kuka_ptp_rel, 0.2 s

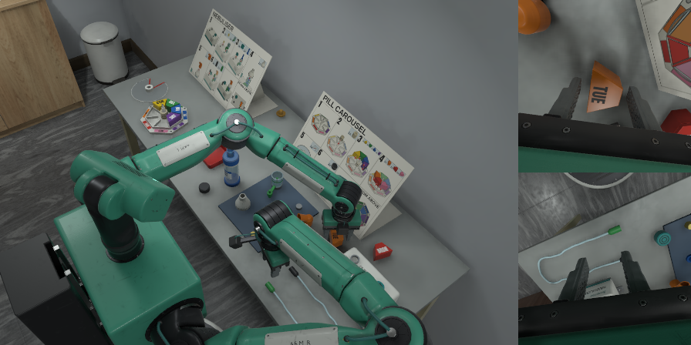R joints 123 38 -105 136 -68 76 104, 359 -121 201, 0 1 -100, 22 98 1, 43. L joints 98 -2 -116 66 109 -69 118, 650 -87 31, 1 -1 -100, 82 -57 1, 60. Torso joints 557. Base. Camera 1 -567 1239, 38 53 -76, 82 -57 1

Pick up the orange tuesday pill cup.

L: PTP_REL {A1 -0.10, A2 -0.06, A3 0.01, A4 -0.26, A5 0.04, A6 -0.15, A7 -0.21}
L: GRIP(26.9)
